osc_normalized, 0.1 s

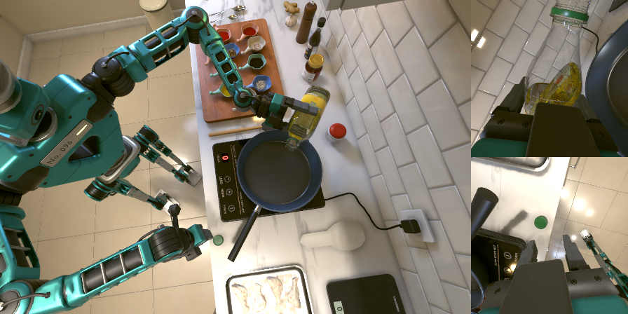R 529 -4 103, 15 7 -99, -37 -92 -12, 52. L 589 473 204, 96 28 -6, 4 -36 -93, 78. Camera 615 127 812, -22 20 -96, 80 60 -6

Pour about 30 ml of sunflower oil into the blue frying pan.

[-0.074, -0.033, 0.088, 0.000, 0.000, 0.000, -0.10, 0.000, 0.013, -0.025, 0.071, 0.003, -0.003, -0.32]
